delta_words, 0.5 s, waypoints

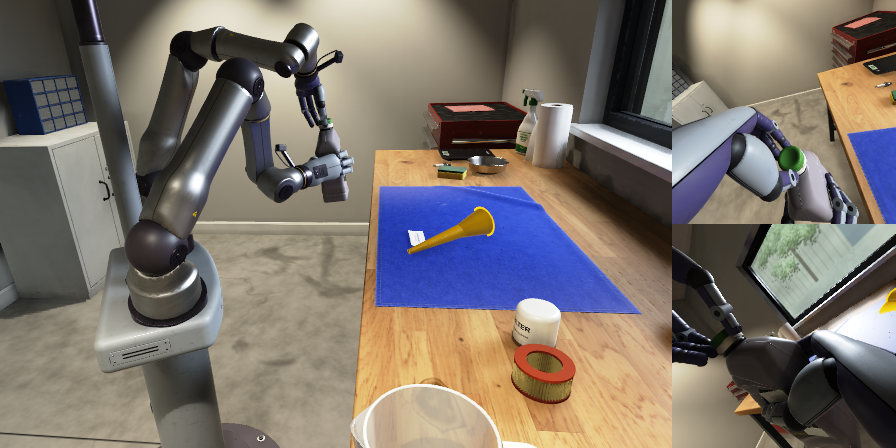R -29 319 1281, 9 13 99, 98 -18 -6, 62, tips 21 16 137, 26 94 138, 5 94 138, -16 92 134. L -46 206 1287, 25 97 5, 26 -2 -96, 29, tips 17 -30 136, 25 -80 139, 5 -72 136, -14 -70 134. Camera 470, -1 38 92, 100 3 0

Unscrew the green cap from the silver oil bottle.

R left 2 up 3 tipaway 1 tipright 1 close 15t503561473i497460491m500476494r501492499 L right 2 down 1 away 1 tipnear 1 ccw 1 open 7t500503499i500497500m500496500r500497500
